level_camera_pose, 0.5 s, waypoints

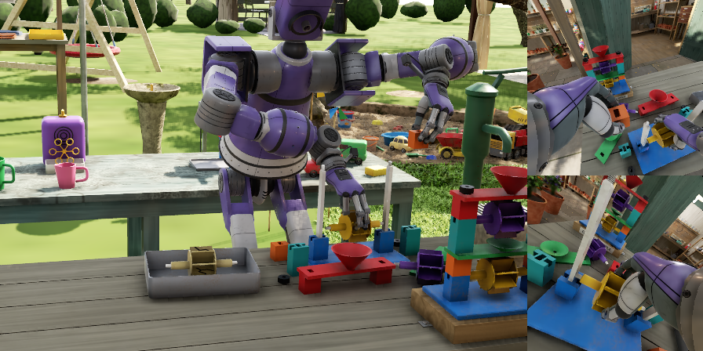R 243 573 1753, 13 98 -13, 34 -17 -92, 57, tips 15 7 124, 23 82 125, 6 75 125, -10 43 56. L 393 359 1800, -38 91 -14, -35 0 94, 25, tips 15 -27 124, 24 -66 125, 6 -67 125, -10 -43 55. Base. Camera 665, 1 25 97, 100 -4 0
R561643688513598487534483408057t500500500i500500500m500500500r500500500 L598590700462591486465500594025t500500500i500500500m500500500r500500500 B500500500

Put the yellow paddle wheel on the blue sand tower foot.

R561646689513598486534483408043t501521499i499489499m500492498 L598590700462591486465500594010t502480494i499510498m500509497
